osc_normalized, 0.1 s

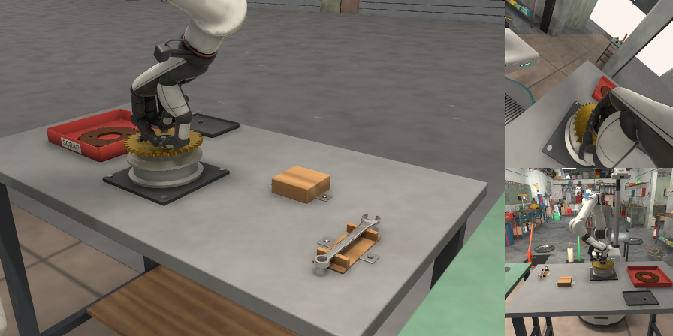R 536 -23 81, 0 0 -100, -10 99 0, 0, tips 25 50 155, 26 81 157, 9 62 105, -14 58 94, -30 56 85. Base. Camera 18 -751 409, 66 64 -39, 69 -73 -1

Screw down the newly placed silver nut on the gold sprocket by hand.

[0.001, -0.002, -0.001, 0.001, 0.001, -0.067, 0.98, 0.000, 0.010, -0.002, 0.000, 0.000, 0.000, 0.000, 0.000, 0.000, 0.000, 0.000, 0.000, 0.000, 0.000, 0.000, 0.000, 0.000, 0.000]
